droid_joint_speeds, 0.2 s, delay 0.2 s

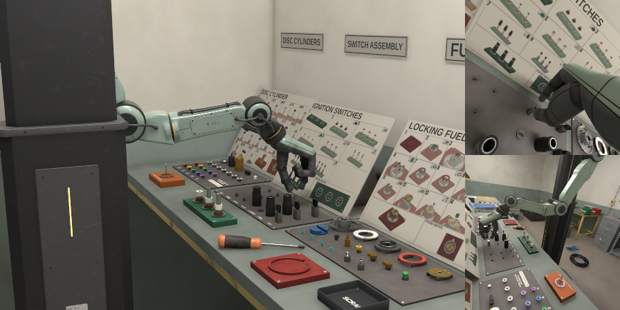R joints 97 18 81 9 -59 -14, 55 -635 888, 1 -6 -100, 9 -99 6, 8, tips 19 37 149, 21 75 150, 8 52 90, -13 48 79. Torso joints 757. Base. Camera -1456 63 1347, 92 -31 -22, -32 -95 -1

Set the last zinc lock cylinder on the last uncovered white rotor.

[0.00, 0.01, -0.13, 0.02, 0.12, -0.03, 0.92, 0.000, 0.000, 0.000, 0.000, 0.000, 0.000, 0.000, 0.000, 0.000, 0.000, 0.000, 0.000, 0.000, 0.000, 0.000, 0.00]
